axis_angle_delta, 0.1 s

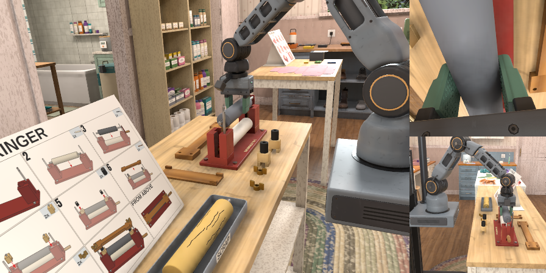R 488 -170 130, -1 0 -100, 100 -1 -1, 44. Base. Camera 145 838 420, 40 -85 -34, -91 -40 -6

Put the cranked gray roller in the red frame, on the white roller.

position: -0.1 0.0 -1.4; gripper: 3.4
base: 0.0 0.0 0.0
